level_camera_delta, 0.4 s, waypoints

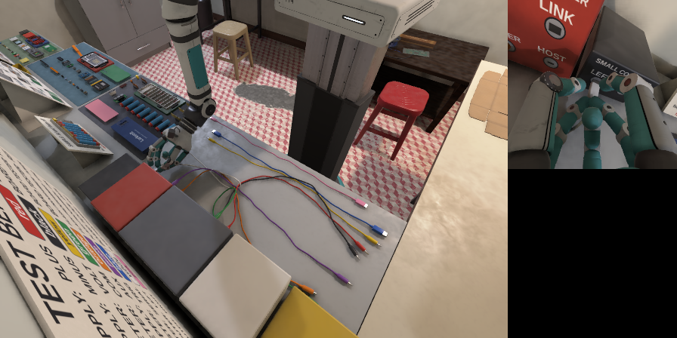R -339 624 487, -60 45 -66, -53 39 75, 20, tips 0 -29 146, 28 -9 147, 1 3 144, 12 -17 93, -11 -2 148. Base. Camera 669, -2 80 60, 100 3 0

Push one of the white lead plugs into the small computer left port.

R498500499500500500506t500500500i500500500m505507504r500500500l511500494 B500500500
